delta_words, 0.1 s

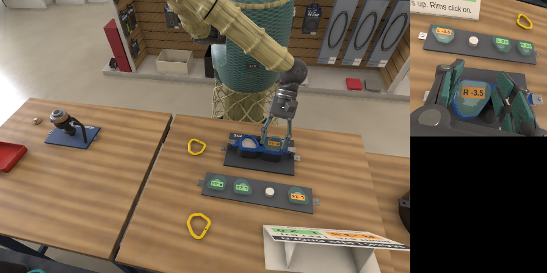R 194 654 530, -26 76 -59, -92 -1 39, 58. Camera 758, -5 76 65, 100 6 0

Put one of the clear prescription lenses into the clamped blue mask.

R right 2 down 8 close 5
